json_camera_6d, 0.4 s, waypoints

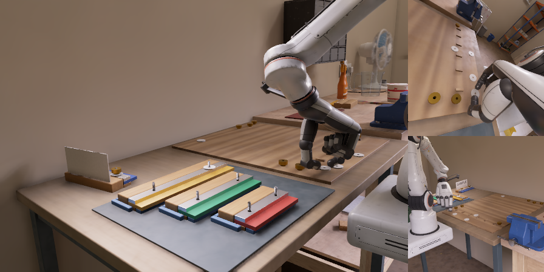R 304 84 860, 3 97 23, 95 -10 28, 11, tips 24 43 155, 25 87 157, 9 64 89, -14 60 80, -31 59 73. Camera 317, -4 -97 -24
{"arm": {"position": [0.304, 0.084, 0.860], "rotation": [-0.299, -0.209, 0.931, 0.954, -0.098, 0.284], "gripper": 0.011, "thumb": [0.024, 0.043, 0.155], "index": [0.025, 0.087, 0.157], "middle": [0.009, 0.064, 0.089], "ring": [-0.014, 0.060, 0.080], "little": [-0.031, 0.059, 0.073]}}

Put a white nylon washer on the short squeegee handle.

{"arm": {"position": [0.296, 0.026, 0.840], "rotation": [-0.308, -0.213, 0.927, 0.950, -0.108, 0.291], "gripper": 0.000, "thumb": [0.025, 0.050, 0.152], "index": [0.026, 0.081, 0.154], "middle": [0.009, 0.064, 0.089], "ring": [-0.014, 0.061, 0.080], "little": [-0.030, 0.059, 0.073]}}
